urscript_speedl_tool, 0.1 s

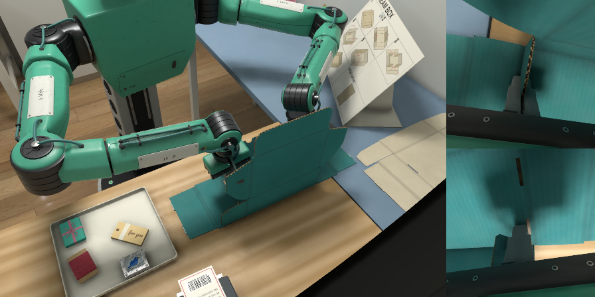R 23 762 580, 10 99 11, -88 14 -46, 0. L 235 765 630, 17 93 -31, -88 0 -48, 2. Base. Camera 1585, 1 74 67, 100 -1 0

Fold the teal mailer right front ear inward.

speedl(in_tool([-0.084, -0.079, 0.019, -0.11, -0.09, 0.01]), a=5) # right
rq_move(255) # right
speedl(in_tool([0.000, 0.000, 0.000, 0.00, 0.00, 0.00]), a=5) # left
rq_move(255) # left
set_base([0.000, 0.000, 0.00])
